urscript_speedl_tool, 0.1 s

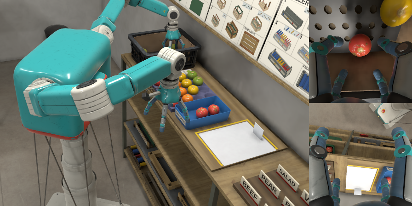R 72 726 970, 0 100 0, 23 0 97, 126, tips 0 -73 123, 72 0 123, 0 72 123, -72 0 123. L 146 903 1827, 9 99 -8, 38 4 92, 79, tips 0 47 123, 47 0 123, 0 -46 123, -46 0 123. Base. Camera 1011, 2 57 82, 100 -4 0

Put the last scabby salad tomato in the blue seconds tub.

speedl(in_tool([0.000, 0.000, 0.000, 0.00, 0.00, 0.00]), a=5) # right
rq_move(0) # right
set_thumb([0.000, 0.000, 0.000]) # right
set_index([0.000, 0.000, 0.000]) # right
set_middle([0.000, 0.000, 0.000]) # right
set_ring([0.000, 0.000, 0.000]) # right
speedl(in_tool([0.001, -0.004, 0.006, 0.00, 0.00, 0.00]), a=5) # left
rq_move(94) # left
set_thumb([0.000, 0.000, 0.000]) # left
set_index([0.000, 0.000, 0.000]) # left
set_middle([0.000, 0.000, 0.000]) # left
set_ring([0.000, 0.000, 0.000]) # left
set_base([0.000, 0.000, 0.00])
